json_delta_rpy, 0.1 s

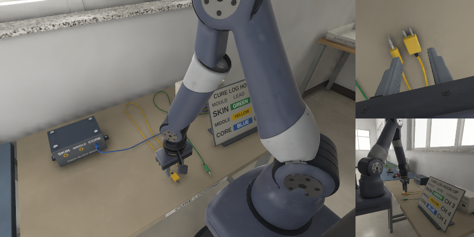R 343 156 42, 8 0 -100, -1 100 0, 40. Base. Camera -18 364 645, 64 -40 -66, -53 -85 -1

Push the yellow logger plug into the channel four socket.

{"arm": {"position": {"x": -0.4, "y": 0.2, "z": -7.2}, "rotation": {"roll": 0.0, "pitch": 0.0, "yaw": 1.3}, "grip": 0.27}}
